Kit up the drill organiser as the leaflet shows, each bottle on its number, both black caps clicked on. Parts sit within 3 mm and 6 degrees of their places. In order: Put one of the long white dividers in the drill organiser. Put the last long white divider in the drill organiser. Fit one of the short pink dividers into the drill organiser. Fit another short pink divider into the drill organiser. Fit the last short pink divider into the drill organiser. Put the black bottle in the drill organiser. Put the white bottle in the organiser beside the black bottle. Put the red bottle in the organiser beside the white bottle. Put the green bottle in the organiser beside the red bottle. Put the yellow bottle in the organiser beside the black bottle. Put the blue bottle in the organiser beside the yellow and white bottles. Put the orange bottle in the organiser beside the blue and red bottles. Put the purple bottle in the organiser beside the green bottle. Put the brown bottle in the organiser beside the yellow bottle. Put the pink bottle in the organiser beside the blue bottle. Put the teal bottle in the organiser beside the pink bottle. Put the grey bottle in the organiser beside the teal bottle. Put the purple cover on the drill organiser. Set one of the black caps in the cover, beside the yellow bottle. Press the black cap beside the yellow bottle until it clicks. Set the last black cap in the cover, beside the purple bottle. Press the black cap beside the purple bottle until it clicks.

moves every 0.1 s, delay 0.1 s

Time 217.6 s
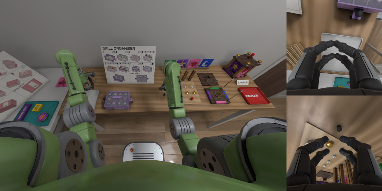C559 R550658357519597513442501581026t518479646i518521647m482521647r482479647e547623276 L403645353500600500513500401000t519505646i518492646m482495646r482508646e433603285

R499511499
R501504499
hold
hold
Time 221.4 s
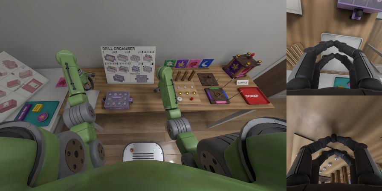C559 R542665358521597514444500583010t518487646i518512646m482505643r482495643e544626277 L403645353500600500513500401000t519505646i518492646m482495646r482508646e433603285

R445489493500514501500t500516493i500477489m500484492r500516492 Lm500504498
R444488490500515501500
R444487487500516500500
R445487483500516500500t500515493i500478489m500485492r500515492
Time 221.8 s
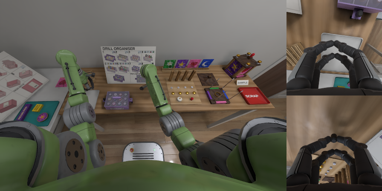C559 R519661356523597509462500592010t518486646i518512646m482505643r482495644e534621282 L403645353500600500513500401000t519505646i518492646m482495646r482508646e433603285

R447488479500516501500
R449488475500515501500i500479491m500486493r500514493
R453488475500513501500
R460490477500511501500
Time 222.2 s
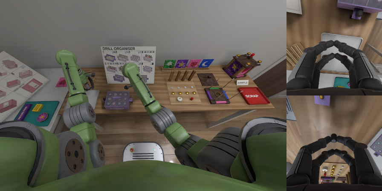C559 R496656347525597504485500599010t518486646i518512646m482506643r482495644e523615283 L403645353500600500513500401000t519505646i518492646m482495646r482508646e433603285

R470493482500508501500i500479490
R482499488500505501500
R491502494t500514494m500487493r500513493
R497502497500501500500
